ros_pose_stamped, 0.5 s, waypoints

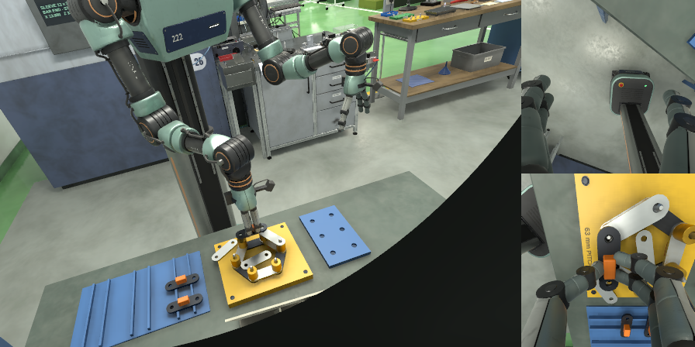R 459 -217 89, 0 0 -100, 89 -46 0, 8, tips 0 -11 145, 12 14 146, -12 13 146. L 497 261 209, 0 0 -100, 0 -100 0, 126, tips 0 75 145, 12 -74 147, -12 -74 147. Base. Camera 937 -578 680, -61 55 -58, 73 67 -14
right_pose: {position: {x: 0.4591, y: -0.2165, z: 0.0888}, orientation: {x: -0.855, y: -0.519, z: 0.001, w: 0.000}}
right_gripper: {position: 0.0079}
right_thumb: {thumb_x: 0.0000, thumb_y: -0.0113, thumb_z: 0.1448}
right_index: {index_x: 0.0115, index_y: 0.0143, index_z: 0.1458}
right_middle: {middle_x: -0.0115, middle_y: 0.0130, middle_z: 0.1462}
left_pose: {position: {x: 0.4974, y: 0.2610, z: 0.2093}, orientation: {x: 1.000, y: 0.000, z: -0.001, w: 0.000}}
left_gripper: {position: 0.1261}
left_thumb: {thumb_x: 0.0000, thumb_y: 0.0751, thumb_z: 0.1454}
left_index: {index_x: 0.0115, index_y: -0.0741, index_z: 0.1465}
left_middle: {middle_x: -0.0115, middle_y: -0.0741, middle_z: 0.1465}
base: {forward: 0.0000, left: 0.0000, turn_left: 0.000}

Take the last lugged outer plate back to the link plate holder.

right_pose: {position: {x: 0.4131, y: -0.2795, z: 0.1022}, orientation: {x: -0.857, y: -0.514, z: 0.001, w: -0.001}}
right_gripper: {position: 0.0000}
right_thumb: {thumb_x: 0.0000, thumb_y: 0.0138, thumb_z: 0.1298}
right_index: {index_x: 0.0115, index_y: -0.0049, index_z: 0.1368}
right_middle: {middle_x: -0.0115, middle_y: -0.0077, middle_z: 0.1365}
left_pose: {position: {x: 0.4973, y: 0.2614, z: 0.2093}, orientation: {x: 1.000, y: 0.000, z: -0.001, w: 0.000}}
base: {forward: 0.0000, left: -0.0001, turn_left: 0.000}
